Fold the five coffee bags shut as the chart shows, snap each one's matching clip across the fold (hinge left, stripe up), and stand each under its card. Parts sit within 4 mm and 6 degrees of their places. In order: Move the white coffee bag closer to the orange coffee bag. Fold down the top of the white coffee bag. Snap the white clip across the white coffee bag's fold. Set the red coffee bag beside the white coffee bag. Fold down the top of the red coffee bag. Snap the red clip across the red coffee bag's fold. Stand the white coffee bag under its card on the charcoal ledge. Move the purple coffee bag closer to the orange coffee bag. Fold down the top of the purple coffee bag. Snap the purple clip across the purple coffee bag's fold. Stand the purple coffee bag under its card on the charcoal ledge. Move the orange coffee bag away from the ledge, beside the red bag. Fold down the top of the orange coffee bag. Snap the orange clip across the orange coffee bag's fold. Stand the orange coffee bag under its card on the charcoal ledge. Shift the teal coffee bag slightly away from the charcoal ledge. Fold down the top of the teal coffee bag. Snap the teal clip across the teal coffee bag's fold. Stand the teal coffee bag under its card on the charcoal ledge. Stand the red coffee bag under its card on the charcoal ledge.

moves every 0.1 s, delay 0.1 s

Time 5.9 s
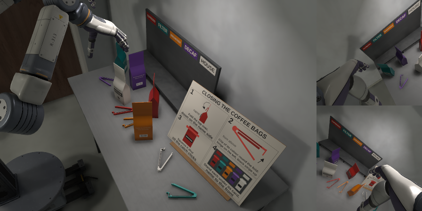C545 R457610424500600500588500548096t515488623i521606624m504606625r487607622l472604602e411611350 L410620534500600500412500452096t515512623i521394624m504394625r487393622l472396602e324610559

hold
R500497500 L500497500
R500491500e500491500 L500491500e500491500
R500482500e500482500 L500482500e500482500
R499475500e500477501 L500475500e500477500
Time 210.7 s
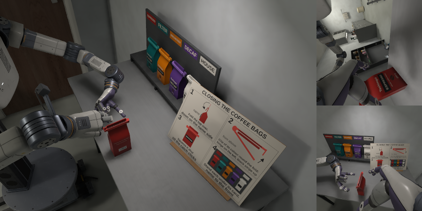C545 R445646374480582554594501534096t515487623i524604625m506606625r490540566l479539559e361629304 L450694419547540421586500551096t515512623i524394624m506394625r490460566l479461560e391675522

hold
hold
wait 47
L506505491e506496491
L512510482501500500500e509496478
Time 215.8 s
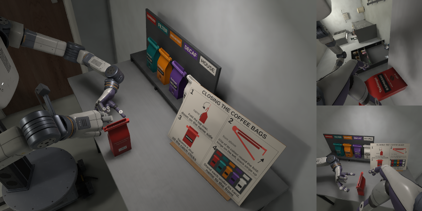C545 R445646374480582554594501534096t515487623i524604625m506606625r490540566l479539559e361629304 L450695418546540421586500551096t515512623i524394624m506394625r490460566l479461560e391675521

L515513476e510498470
L515513475e508499467
L514512477e507498469
L511510480e505497472
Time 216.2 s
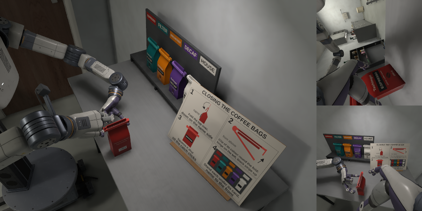C545 R445646374480582554594501534096t515487623i524604625m506606625r490540566l479539559e361629304 L456700410546541421586500550096t515512623i524394624m506394625r490460566l479461560e395674510

L506506488
L502502496
hold
L500500501
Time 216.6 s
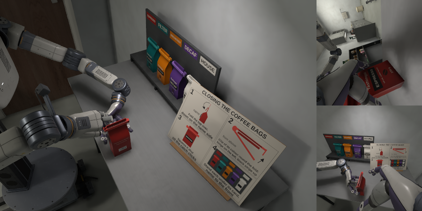C545 R445646374480582554594501534096t515487623i524604625m506606625r490540566l479539559e361629304 L459702404546541421586500550096t515512623i524394624m506394625r490460566l479461560e396673502

hold
hold
L501500500
hold
L501499500
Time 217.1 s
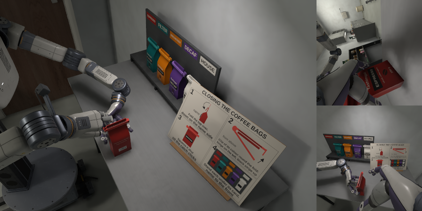C545 R445646374480582554594501534096t515487623i524604625m506606625r490540566l479539559e361629304 L459702404546541421586500551096t515512623i524394624m506394625r490460566l479461560e396673502

hold
hold
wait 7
Lt500491502i500504501m500505500
Lt500489502i500505501
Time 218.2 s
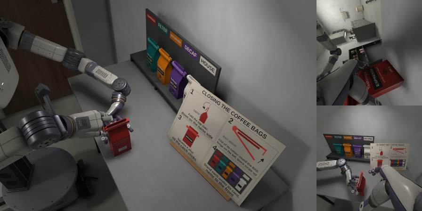C545 R445646374480582554594501534096t515487623i524604625m506606625r490540566l479539559e361629304 L459702404546541421586500550096t515512623i524395624m506394625r490460566l479461560e396673502

Li500506501m500505500
Lt500494500i500505500m500505500
Lt500496500i500505500m500505500
Lt500496500i500504500m500505500
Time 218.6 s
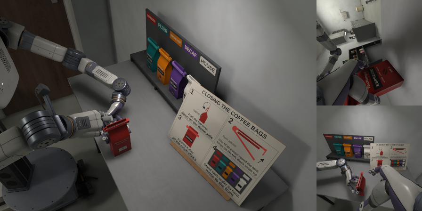C545 R445646374480582554594501534096t515487623i524604625m506606625r490540566l479539559e361629304 L459702404546541421586500550084t515500624i524402626m506401625r490460566l479461560e396673502

Lt500494500i500499500m500505500
Lt500499500i500499500m500505500
Lt500496500i500503500m500501500
Lt501487501i499508501m500506500r500500498l500500498
Lt501478500i499511501m500510500r500500497l501500497
Lt501475499i499511501m500512499
Lt501475498i499512501m500512499r500500497l501499497
